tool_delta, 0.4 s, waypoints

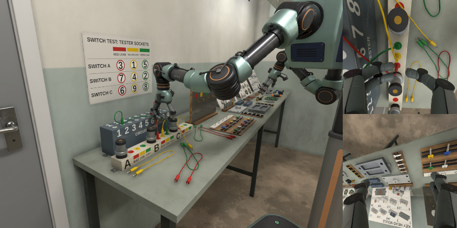R 650 196 1329, -11 89 43, -78 19 -60, 126, tips 0 -75 146, 12 74 147, -12 74 147. L -36 287 903, 1 100 0, 81 0 -59, 20, tips 0 19 130, 12 -18 131, -12 -18 130. Base. Camera 420, 0 28 96, 100 -1 0

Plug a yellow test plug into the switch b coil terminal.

R500499500 L500500514500499500501t500501500i500501500m500500500
